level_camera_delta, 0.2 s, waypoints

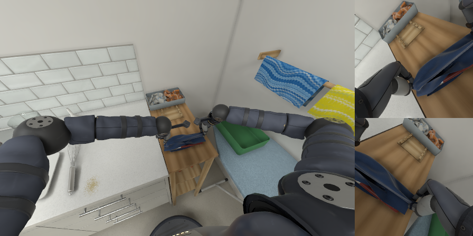R 145 569 430, 7 98 -20, -34 21 91, 0, tips 15 36 125, 17 49 125, 6 45 63, -10 43 56, -22 42 51. L -56 569 370, 4 98 -21, 21 -21 -95, 0, tips 4 -52 119, 19 -36 119, 6 -46 63, -10 -43 56, -22 -42 51. Base. Head -20 46. Camera 1511, 0 72 70, 100 0 0

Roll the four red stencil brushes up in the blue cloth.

R496500512506500502500t504536482i507467479m500500501r500500500l501499500 L495502512506500501501t515476488i504519487m500501500r500500500l501501500 B500500501
